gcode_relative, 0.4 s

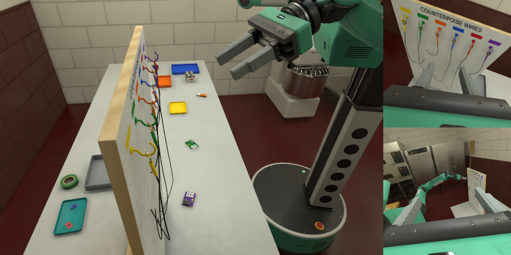R 347 -80 837, -1 100 -7, 100 1 -1, 110. L 496 664 567, 79 39 -47, 46 -89 4, 50. Base. Camera 498 1070 727, 13 -79 -59, -99 -16 -1

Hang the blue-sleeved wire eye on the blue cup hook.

T1 G91 G1 X0.4 Y0.0 Z-0.1
T2 G91 G1 X-17.7 Y-5.8 Z3.5 A0.0 B1.1 C0.0 S50.3
